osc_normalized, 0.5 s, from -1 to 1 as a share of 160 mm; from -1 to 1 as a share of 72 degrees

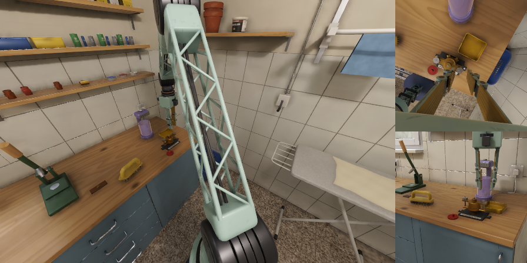R 735 -411 161, 0 0 -100, 29 -96 0, 40. Base. Camera 35 142 713, 51 -63 -58, -78 -63 0

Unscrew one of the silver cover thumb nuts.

[-0.050, 0.019, -0.235, 0.000, 0.000, 0.000, 0.55, 0.000, 0.000, 0.000]
